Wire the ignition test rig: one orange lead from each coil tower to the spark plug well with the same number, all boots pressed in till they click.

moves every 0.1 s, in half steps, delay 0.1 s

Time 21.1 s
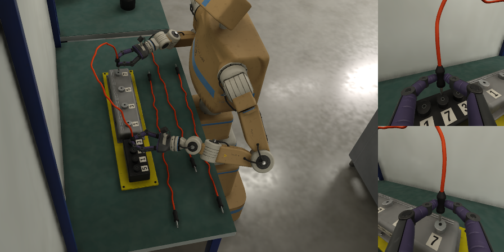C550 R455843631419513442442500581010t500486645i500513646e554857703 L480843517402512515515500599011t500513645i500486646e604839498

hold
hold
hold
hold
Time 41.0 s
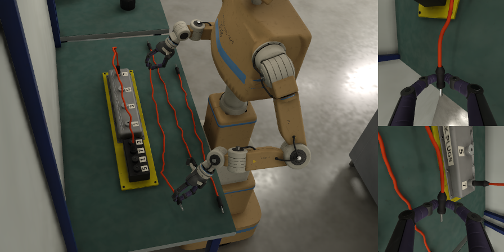C550 R492850639437576484423438513011t500488644i500515646e596805655 L526852463438574474560566546011t500513645i500486645e628792476

R513456505471520527500 L532444511507478548500
R516458501467522523500 L538446510511476546500
R517462498463522520500 L538450510515476544500
R519466493459520515500 L536454516518476542500
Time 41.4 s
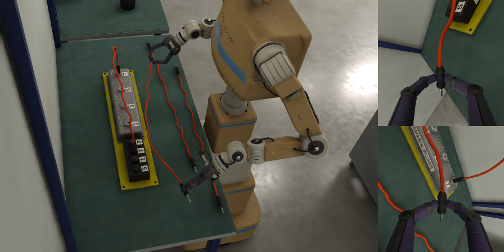C550 R494841639424561480436432536011t500488644i500515646e607799653 L532841465424557469532575558011t500513645i500486645e643789489

R518472487456518510500t500529483i500455467 L531460523525478539500
R519478480453516503500 L522468532533482535500
R517484472453514498500 L512478539537486531500
R516486464453512494500 L500482547542490527500
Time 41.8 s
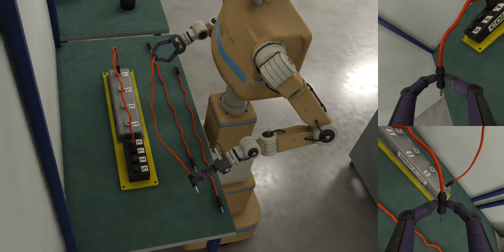C550 R499835634417549472447448567011t500488644i500515646e612794653 L538833471415541468501563578011t500513645i500486645e650786499

R514490460455508489500 L491488555545494520500
R512494456456506483500 L481494562549498514500
R511498453459504480500 L474498570549502510500
R510498446462500476500 L469502579550506503500
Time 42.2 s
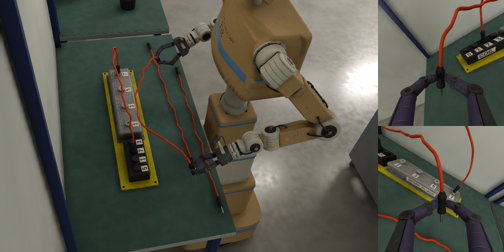C550 R502834625421547461447478582011t500488644i500515646e613794654 L534832484411540480493532594011t500513645i500486645e651787501

R507500441466498474500 L466504585549508496500
R505502437468498471500 L462508596549510492500
R497506433473496471500 L456514603545514487500
R485510427476492474500 L447520607536518483500
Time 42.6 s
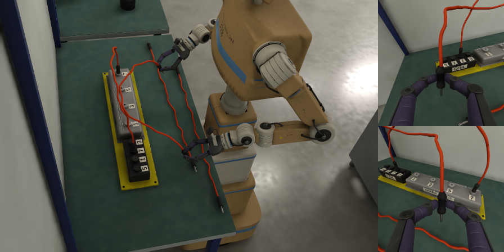C550 R503835613430551450445505583011t500488644i500515646e607798655 L528833502412547498499501600011t500513645i500486645e644793499

R467514423481488483500 L433524601527520487500
R446520420484484494500 L415526590517518498500
R427520422487484506500 L397522572509514514500
R419518428486484518500i500454466 L384516554504506527500
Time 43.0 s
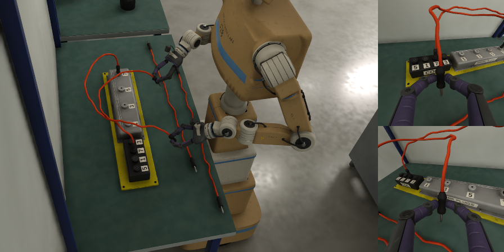C550 R495838596439549438439521576011t500488644i500515646e590807652 L512839523415550517511484598011t500513645i500486645e626805502

R417514438486486527500 L384512536499494534500
R418512449488490535500 L388508521492480539500
R426510462489496537500 L405506510489472537500
R440506478492500535500 L431506504484470527500
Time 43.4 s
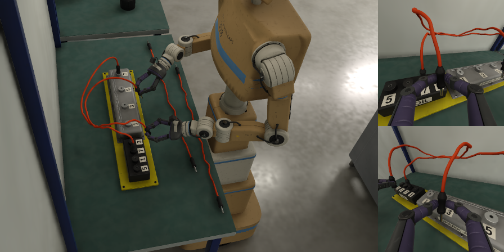C550 R477842582437531429429515569011t500488644i500515646e572811648 L488841529405528510507487599011t500513645i500486645e608811517

R452504488495502531500 L454506502484470521500
R467504496499504525500 L474504501485474514500
R479502501500504518500 L485502501488480508500
R487500502501502511500 L494500501491486504500e477498518
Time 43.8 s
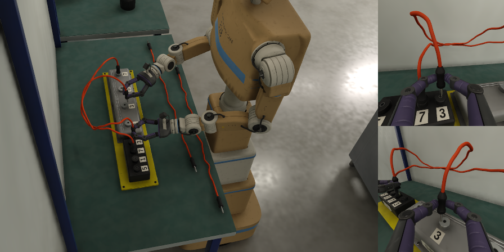C550 R467843580431514429428502570011t500488644i500515646e564811646 L478842529402514488488498599011t500513645i500486645e598810529

R494498501501502506500 L500500500495492503500
hold
hold
hold
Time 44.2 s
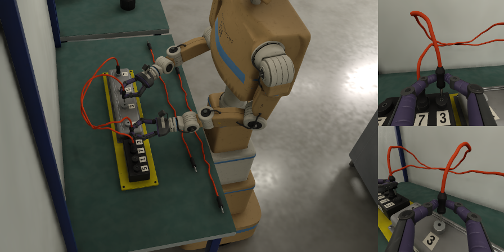C550 R466843580430513430429500570011t500488644i500515646e563812646 L477843529402512485485500599011t500513645i500486645e597810529

hold
hold
L501498497
R503496496
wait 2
